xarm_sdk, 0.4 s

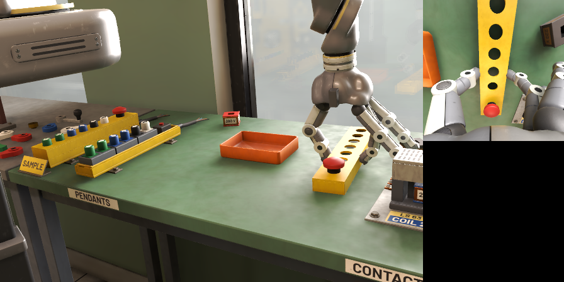R 569 -153 30, 9 1 -100, 45 -89 4, 52, tips 0 -39 176, 30 121 160, 0 36 178, -30 118 163. Base. Camera -110 -714 371, 51 79 -32, 82 -57 -10
arm.set_servo_cartesian([568.6, -152.8, 30.1, 178.0, -4.9, 26.7])
arm.set_gripper_position(288)
arm.move_thumb(0.0, -39.1, 175.6)
arm.move_index(30.3, 120.8, 160.2)
arm.move_middle(0.0, 35.8, 177.7)
arm.move_ring(-30.3, 117.5, 163.2)
base.move(0.0, 0.0, 0.0)

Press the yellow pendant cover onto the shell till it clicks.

arm.set_servo_cartesian([568.0, -150.8, 53.8, 178.0, -4.9, 27.5])
arm.set_gripper_position(200)
arm.move_thumb(0.0, -6.9, 165.5)
arm.move_index(30.3, 108.1, 169.5)
arm.move_middle(0.0, -10.4, 158.6)
arm.move_ring(-30.3, 108.2, 169.6)
base.move(0.1, 0.0, 0.0)
